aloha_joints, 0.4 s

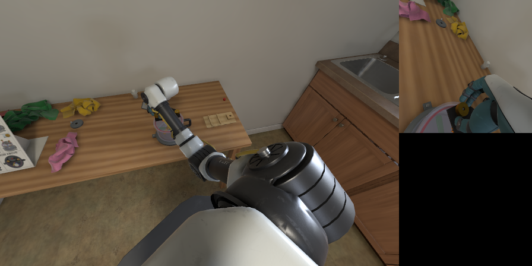R joints 30 7 90 13 -83 -9, 583 -262 142, 0 -1 -100, 98 17 0, 26, tips 15 26 124, 24 67 125, 6 67 125, -10 41 62, -21 39 56. Torso joints 456. Base. Head -43 53. Camera 46 -55 690, 44 -41 -80, -68 -73 0
[0.527, 0.131, 1.563, 0.227, -1.451, -0.159, 0.27, 0.015, 0.026, 0.124, 0.024, 0.067, 0.125, 0.006, 0.067, 0.125, -0.010, 0.041, 0.062, -0.021, 0.039, 0.056, 0.456, 0.000, 0.000, 0.000, -0.751, 0.918]

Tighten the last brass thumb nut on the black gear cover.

[0.740, 0.268, 1.245, 0.790, -1.670, -0.983, 0.28, 0.015, 0.026, 0.124, 0.023, 0.066, 0.125, 0.006, 0.066, 0.125, -0.010, 0.041, 0.065, -0.021, 0.039, 0.059, 0.456, 0.000, 0.000, 0.000, -0.749, 0.919]
